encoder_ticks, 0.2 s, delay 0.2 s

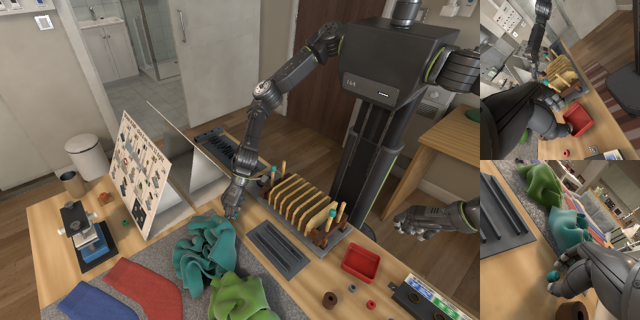R joints 52 20 -76 57 41 -38 30, 602 -92 17, 0 0 -100, 94 33 0, 28, tips 12 19 105, 20 59 106, 5 59 105, -9 34 56, -18 33 50. L joints 97 85 -119 107 121 -53 -74, 369 341 186, 1 1 -100, -22 98 1, 29, tips 13 -19 104, 20 -60 105, 5 -60 105, -8 -34 55, -18 -33 50. Torso joints 815. Base. Camera 917 368 734, -46 -61 -65, -79 61 -2
2634,2271,1180,2702,2514,1617,2395,28,12,19,105,20,59,106,5,59,105,-9,34,56,-18,33,50,3153,3019,690,3268,3430,1451,1210,29,13,-19,104,20,-60,105,5,-60,105,-8,-34,55,-18,-33,50,815,0,0,2048

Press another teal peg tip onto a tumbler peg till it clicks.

2630,2262,1180,2683,2513,1631,2390,26,12,22,105,20,56,106,5,57,105,-9,34,56,-18,33,50,3153,3019,690,3268,3431,1451,1210,29,13,-19,104,20,-60,105,5,-60,105,-8,-34,54,-18,-33,49,815,0,0,2048
